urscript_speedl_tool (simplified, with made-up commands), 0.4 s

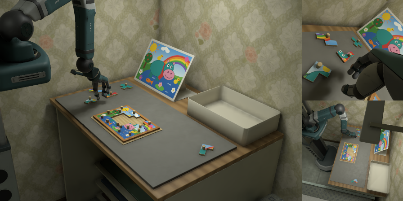R -233 785 1586, -1 100 2, 55 -1 83, 26, tips 15 26 124, 21 67 125, 4 67 125. Camera 850, 1 45 89, 100 -2 0

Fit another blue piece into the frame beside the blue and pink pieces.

speedl(in_tool([0.162, -0.001, 0.027, 0.04, 0.01, -0.35]), a=5)
rq_move(184)
set_thumb([0.000, 0.000, 0.000])
set_index([0.000, 0.000, 0.000])
set_middle([0.000, 0.000, 0.000])
